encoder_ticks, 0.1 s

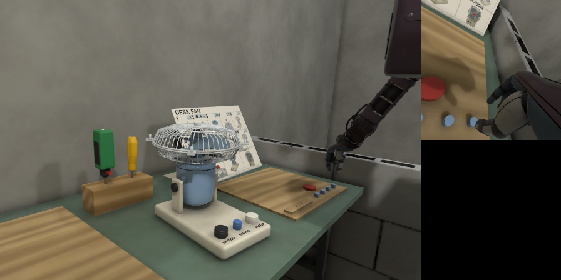R joints 51 81 -111 86 -3 -23 123, 339 -519 78, 0 0 -100, 84 -55 0, 16, tips 13 19 105, 13 59 105, 5 36 62, -8 34 56, -18 33 50. Torso joints 787. Base. Camera 28 517 363, 64 -74 -20, -75 -66 4
2629,2974,783,3026,2019,1782,3451,16,13,19,105,13,59,105,5,36,62,-8,34,56,-18,33,50,787,0,0,2048

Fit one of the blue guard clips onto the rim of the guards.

2594,2941,786,2972,1974,1788,3537,16,13,19,105,13,59,105,5,36,62,-8,34,55,-18,33,50,787,0,0,2048
